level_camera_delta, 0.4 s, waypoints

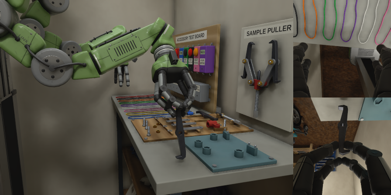R 79 121 515, 17 73 -66, 97 0 24, 6, tips 18 -12 147, 18 10 147, -18 5 146, -18 -7 146. L -137 140 1200, 0 100 0, 31 0 -95, 126, tips 18 74 147, 18 -74 147, -18 -74 147, -18 74 147. Base. Camera 259, 0 18 98, 100 1 0

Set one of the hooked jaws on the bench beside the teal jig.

R503510493491500499494t500508497i500488494m500491496r500509496 L500500500 B500500500
